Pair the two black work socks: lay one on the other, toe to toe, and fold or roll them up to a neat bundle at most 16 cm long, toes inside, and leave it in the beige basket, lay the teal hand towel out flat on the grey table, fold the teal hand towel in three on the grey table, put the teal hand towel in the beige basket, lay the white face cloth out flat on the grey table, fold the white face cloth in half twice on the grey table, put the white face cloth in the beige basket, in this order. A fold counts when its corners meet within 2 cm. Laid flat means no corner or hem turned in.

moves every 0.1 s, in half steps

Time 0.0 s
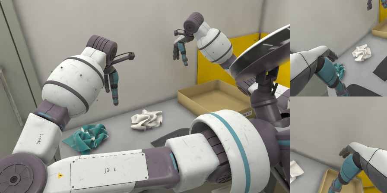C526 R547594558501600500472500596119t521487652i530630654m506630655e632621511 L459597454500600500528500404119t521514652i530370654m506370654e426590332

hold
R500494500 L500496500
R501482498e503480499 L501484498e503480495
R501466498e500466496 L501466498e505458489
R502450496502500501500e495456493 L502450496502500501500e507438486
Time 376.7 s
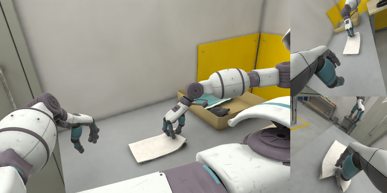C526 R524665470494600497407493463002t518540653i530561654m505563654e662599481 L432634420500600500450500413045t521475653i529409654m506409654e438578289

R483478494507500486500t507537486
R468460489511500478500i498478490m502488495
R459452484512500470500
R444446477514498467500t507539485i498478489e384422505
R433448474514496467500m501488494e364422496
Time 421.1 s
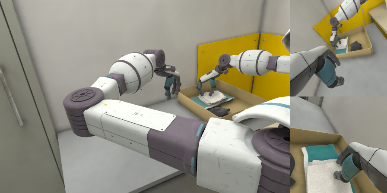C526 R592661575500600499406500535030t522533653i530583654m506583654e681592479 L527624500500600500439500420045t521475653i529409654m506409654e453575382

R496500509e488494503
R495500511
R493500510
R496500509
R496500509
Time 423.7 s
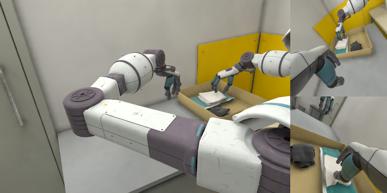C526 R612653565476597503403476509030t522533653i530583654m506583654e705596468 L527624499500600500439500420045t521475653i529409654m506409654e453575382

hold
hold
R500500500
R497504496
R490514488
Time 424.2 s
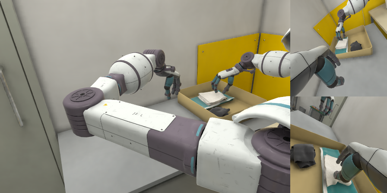C526 R612653565476597502403476509030t522533653i530583654m506583654e705596469 L527624499500600499439500420045t521475653i529409654m506409654e453575382

R486522484
R484524483
R488522488
R493520492
R499516497
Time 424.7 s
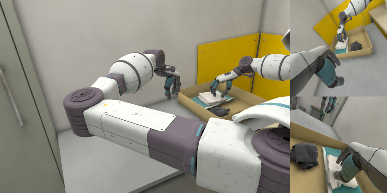C526 R609658562476597502403476509030t522533653i530583654m506583654e706599468 L527624499500600499439500420045t521475653i529409654m506409654e453575382

R500516500
R502512501
R504508500
R508502502
R508500502e503492499
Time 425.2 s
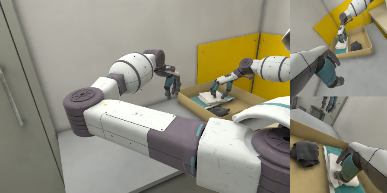C526 R610661562476597502403476509030t522533653i530583654m506583654e706600467 L527624500500600500439500420045t521475653i529409654m506409654e453575382

R508500502
R508498502
R506502501
R504500502
hold
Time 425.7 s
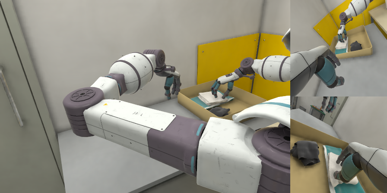C526 R611661562476597502403476509030t522533653i530583654m506583654e706599467 L527624500500600499439500420045t521475653i529409654m506409654e453574382

hold
hold
R502500501t499500500
R505500503
R507500504
R510502503
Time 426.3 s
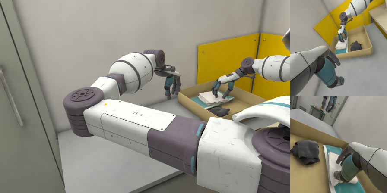C526 R612661562476597502403476509029t521533653i530583654m506583654e706599467 L527624499500600500439500420045t521475653i529409654m506409654e453574382

R508502502
R507500504t501500500
hold
R502500501
hold
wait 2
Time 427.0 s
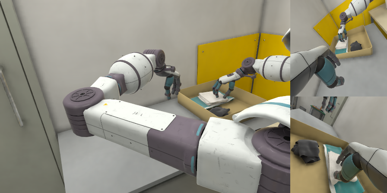C526 R614661563476597502403476509029t522533653i530583654m506583654e706599467 L527624499500600500439500420045t521475653i529409654m506409654e453574382

R500484500
R498468499
R496456498
R496458498500496500500t500498500i500502500m500502500
R503468504501488498500t500494500i500506500m500506500
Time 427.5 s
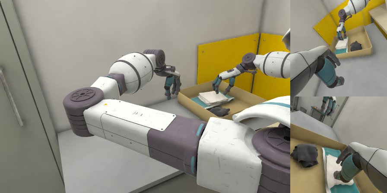C526 R613652563476597502403476507031t522532653i530584654m506584654e707597467 L527624499500600500439500420045t521475653i529409654m506409654e453574382

R508484511500478496500t500491500i500509500m500509500e462490524
R512500512499470493500t500489500i500511500m500511500e446492529
R513504515499466493500t500491500e433492532
R515508514500464491500
R514506513500466491500
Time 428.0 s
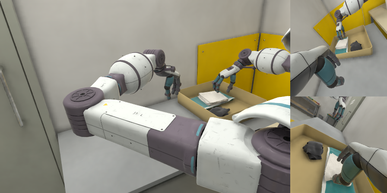C526 R617652565481598497404481481055t521520653i530596655m506596654e695595474 L527624500500600499439499420045t521475653i529409654m506409654e453574382

R511506510502472492500
R507506508501478494500
R505504504500486496500
hold
hold
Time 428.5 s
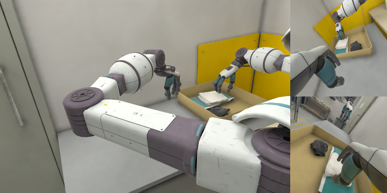C526 R618653567485599495407484468056t521520653i530596655m506596654e683594478 L527624500500600499439500420045t521475653i529409654m506409654e453574382

hold
R498514499
R496528498
R496540498
R496538498
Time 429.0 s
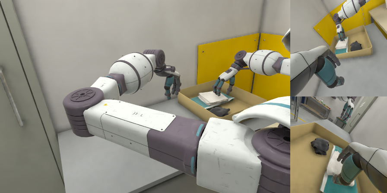C526 R618658566485599495407484468056t521520653i530596655m506596654e682597478 L527624499500600500439500420045t521475653i529409654m506409654e453575382

R496532498
R498526499
R498518499
R498516499
R500510500
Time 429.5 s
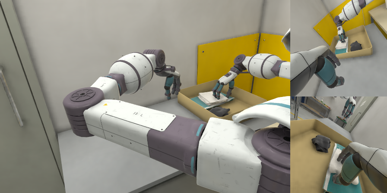C526 R617664566485599495407484468056t521520653i530596654m506596654e680600477 L527624499500600500439500420045t521475653i529409654m506409654e453575382

hold
Rm500501501
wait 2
R496500498t500505500i500497500m500497500
R495500497i500495500m500495500
R494500499t500505500m500495500
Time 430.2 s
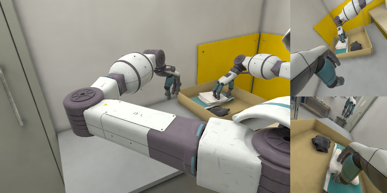C526 R617664566485599495407484468051t522522653i530593654m506594655e680600477 L527624499500600500439500420045t521475653i529409654m506409654e453575382

R494500499t500504500i500495500m500495500
R494500499t500504500i500495500m500495500
R495500497i500495500m500495500
R495500497t500504500i500495500m500495500
R495500497t500504500i500495500m500495500e505492498
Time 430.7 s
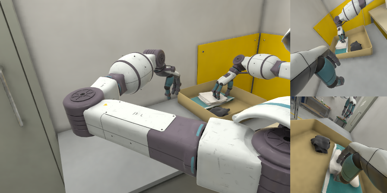C526 R615664565485599495407484468037t522528653i530586655m506586655e680600477 L527624499500600500439500420045t521475653i529409654m506409654e453575382

R494500499t500504500i500495500m500494500
R494500499t500504500i500495500m500494500
R495500497t500505500i500495500m500494500
R495500497i500495500m500494500
R495500497t499505500i500495500m500494500
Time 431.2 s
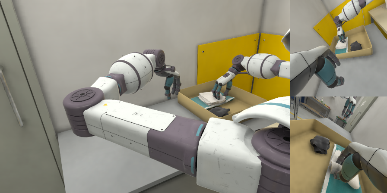C526 R614664565485599495407484468026t522533653i530580655m506579655e681599477 L527624499500600500439500420045t521475653i529409654m506409654e453575382

R494500499t499505500i500494500m500494499
R494500499t499505500i500494500m500493499
R494500499t500506500i500494500m500493499
R495500497t500506500i500493500
R495500497t500507499i500493499m500494499
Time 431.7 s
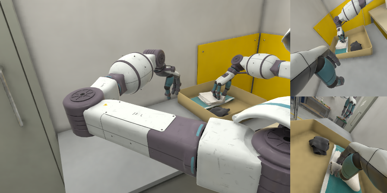C526 R612663564485599495407484468012t522538654i530571655m506571655e681599477 L527624499500600500439500420045t521475653i529409654m506409654e453575382

R495500497t500507499i500493499m500494499
R494500499t500504499i500492499m500494499
R494500499i500494499m500494499
R494500499i500498499m500493499
hold
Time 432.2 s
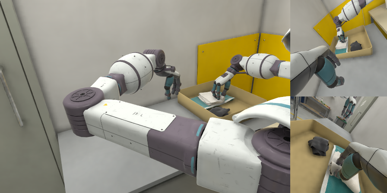C526 R611663564485599495407484468010t522537654i530567655m506567655e681599477 L527624499500600500439500420045t521475653i529409654m506409654e453575382

Ri500497499m500498499
Rt501518495i499488496m501495497
R498500499t502530490i499480493m501491495
R498496499t504539485i499475489m501488493
R500492500
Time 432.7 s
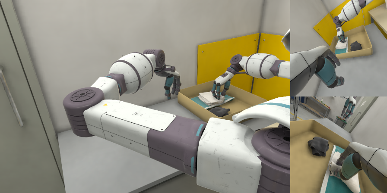C526 R611663564485599495407484468005t521540654i529565655m506566655e681599477 L527624499500600500439500420045t521475653i529409654m506409654e453575382

Rt504538485m501487493
hold
Ri500476489
hold
hold
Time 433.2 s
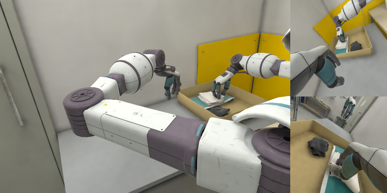C526 R611662564485599495407484468005t522540654i531565655m507566655e681599477 L527624499500600499439500420045t521475653i529409654m506409654e453575382

Rt504538485
R502500501
R506500501
R509498500i497476489m500486493
R511498501
R511498501
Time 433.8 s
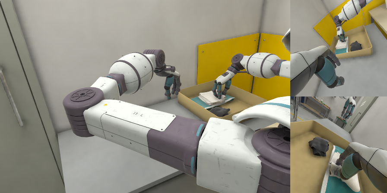C526 R612662564485599495407484468004t522540654i531565655m505565655e682599477 L527624499500600500439500420045t521475653i529409654m506409654e453575382

R508498502i498475489
hold
Rt504539484
hold
Ri500475488
R500496500
R501490498
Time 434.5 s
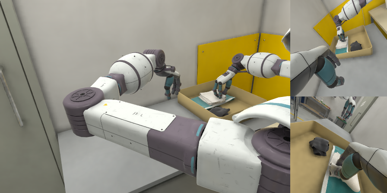C526 R613661564485599495407484468004t521540654i529564655m505565655e682599477 L527624499500600499439500420045t521475653i529409654m506409654e453575382

R501486498
R503486499
R504490500
R507492499
R507496499
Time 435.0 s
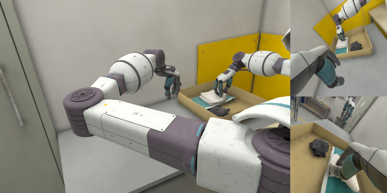C526 R614658564485599495407484468004t521540654i529564655m505565655e684597477 L527624499500600500439500420045t521475653i529409654m506409654e453575382

hold
hold
hold
R499508502
R500512500i499476489m502487494
R500512500t503531489i500484493m502492496
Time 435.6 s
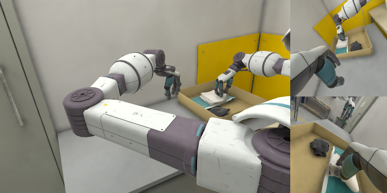C526 R614659564485599495407484468004t521540654i529564655m505565655e684598477 L527624499500600500439500420045t521475653i529409654m506409654e453575382

R500504500t501514496i500503499m501503498
Rt500502499i499513501m501510499
Rt500500499i499515501m500510499
Ri500508498m500508499
Rm500505500
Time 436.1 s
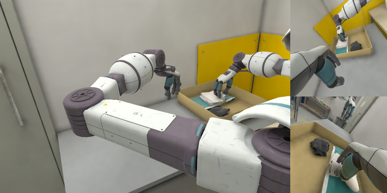C526 R614660564485599495407484468017t522540653i530579656m506576654e684598477 L527624499500600500439500420045t521475653i529409654m506409654e453575382

Ri500498498m500501500
Rt499497500i500500501m500501501
R502500501t499493500i500503501m500504501
R504500502t499488499i500507500m500508500
R505500503t500489500i500510500m500510500
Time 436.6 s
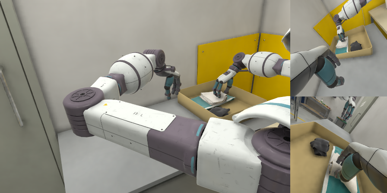C526 R615660564485599495407484468024t521536653i530580655m506580655e684598477 L527624499500600500439500420045t521475653i529409654m506409654e453575382

R505500503t501490500i500511500m500511500
R505500503t501493500i500509500m500508500
R506498501m500505500
R506498501t500498500
R506500501
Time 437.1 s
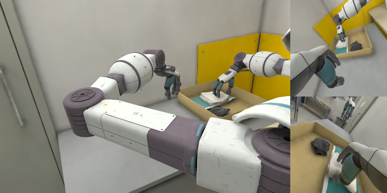C526 R616660564485599495407484468049t521523653i530593655m506593655e684598477 L527624500500600500439500420045t521475653i529409654m506409654e453575382

R505500503
R505500503
R505500503
R505498503
R508488502
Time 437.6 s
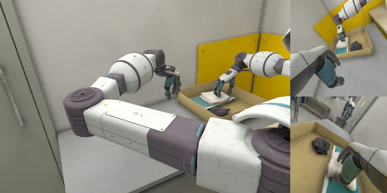C526 R618660565485599495407484468050t521523653i530593655m506593655e684598477 L527624500500600499439500420045t521475653i529409654m506409654e453575382

R510474503e509480500
R508462502
R503456504500502500500t500502500i500498500m500498500
R493460505501508498500t500505500i500495500m500495500
R483468507502516496500m500495500
